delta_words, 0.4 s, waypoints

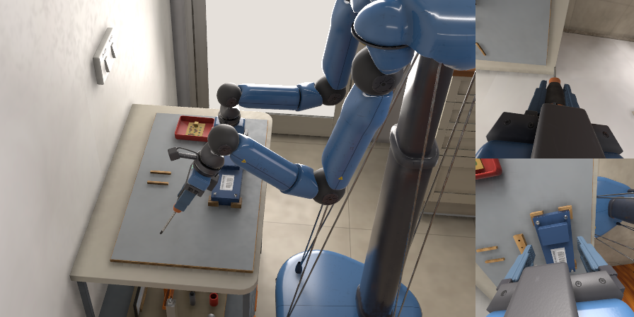R -22 1355 1536, 0 100 0, 100 0 -10, 86. L -137 1168 1133, -48 88 -4, -12 -11 -99, 33. Base. Camera 1468, 0 67 74, 100 0 0

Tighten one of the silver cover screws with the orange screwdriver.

R up 11 L up 11 close 33 B500500500
